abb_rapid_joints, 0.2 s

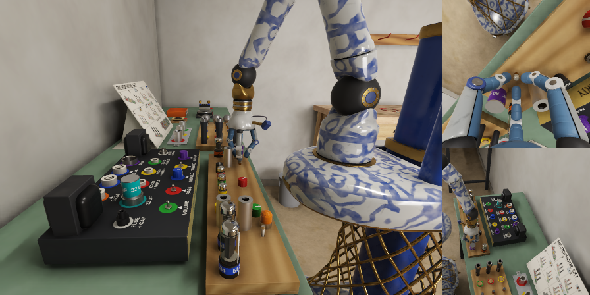R joints -8 17 -33 139 20 29 -56, 334 -116 59, 0 0 -100, 97 25 0, 20, tips 0 -19 146, 15 9 145, -15 9 145. Torso joints 555. Base. Camera 435 577 318, -5 -95 -32, -100 5 1
MoveAbsJ [-7.9,17.0,-33.4,138.6,19.6,28.6,-56.3], vmax, fine, tool0;
g_MoveTo 20.2;
Set_thumb [0.0,-18.9,145.9];
Set_index [15.3,8.9,145.2];
Set_middle [-15.4,8.9,145.4];
Set_torso [554.8];
Set_base [0.0,0.0,0.0];

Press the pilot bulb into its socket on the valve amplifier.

MoveAbsJ [-6.2,18.7,-31.6,138.9,21.8,26.9,-58.3], vmax, fine, tool0;
g_MoveTo 24.2;
Set_thumb [0.0,-20.5,146.6];
Set_index [17.3,9.8,146.2];
Set_middle [-17.3,9.8,146.3];
Set_base [0.0,-0.1,0.0];
